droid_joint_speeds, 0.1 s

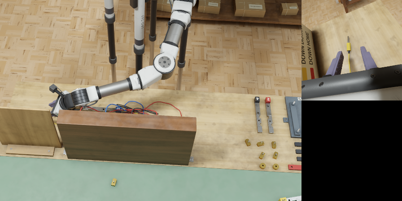R joints 48 76 85 62 76 51 42, 234 -730 74, -56 -44 -70, -62 78 1, 44. Torso joints 679. Base. Camera 1234 -1006 1596, -42 36 -83, 61 79 3

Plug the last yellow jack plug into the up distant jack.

[0.43, -0.08, -0.19, -0.78, -0.24, 0.23, 0.65, 0.60, 0.000, 0.000, 0.000, 0.00]
